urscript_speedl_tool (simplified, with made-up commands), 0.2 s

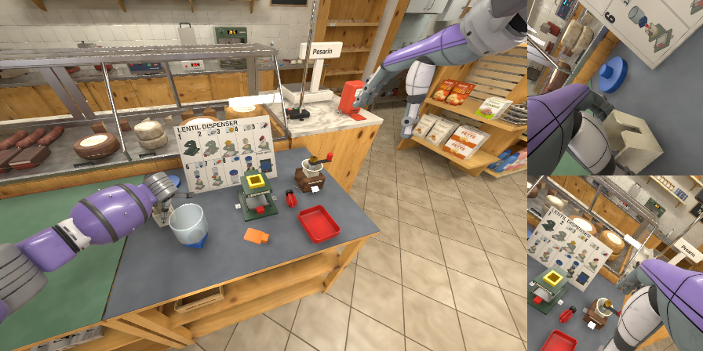R 220 132 323, -4 100 8, -32 -9 94, 96, tips 15 -12 123, 21 106 124, 4 106 125, -13 107 122. L -378 534 409, -30 94 -16, 45 -1 -89, 75, tips 15 -2 125, 23 -92 126, 6 -92 125, -10 -40 66. Base. Head 0 41. Camera 596, 0 66 75, 100 0 0

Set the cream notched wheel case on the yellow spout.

right: speedl(in_tool([0.000, 0.000, 0.000, 0.00, 0.00, 0.00]), a=5)
right: rq_move(0)
right: set_thumb([0.000, 0.000, 0.000])
right: set_index([0.000, 0.000, 0.000])
right: set_middle([0.000, 0.000, 0.000])
right: set_ring([0.000, 0.000, 0.000])
left: speedl(in_tool([0.000, 0.000, 0.000, 0.00, 0.00, 0.00]), a=5)
left: rq_move(57)
left: set_thumb([0.000, 0.000, 0.000])
left: set_index([0.000, 0.000, 0.000])
left: set_middle([0.000, 0.011, 0.000])
left: set_ring([0.000, 0.000, 0.000])
set_base([0.000, 0.000, 0.00])
set_head([0.00, 0.00])
